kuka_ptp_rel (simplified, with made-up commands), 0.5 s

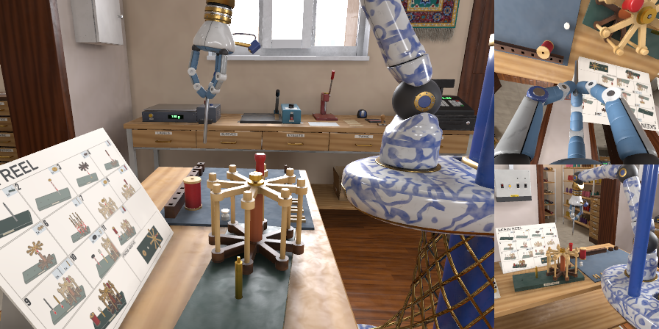R joints 1 22 20 81 -8 69 -55, 566 120 344, 16 4 -99, 26 96 8, 2, tips 0 -10 146, 7 4 146, -8 5 146. Torso joints 582. Base. Camera 419 904 405, 7 -96 -28, -100 -7 0

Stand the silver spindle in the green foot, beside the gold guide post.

PTP_REL {A1 -11.86, A2 4.04, A3 4.04, A4 -5.26, A5 -3.76, A6 2.86, A7 4.37}
GRIP(0.0)
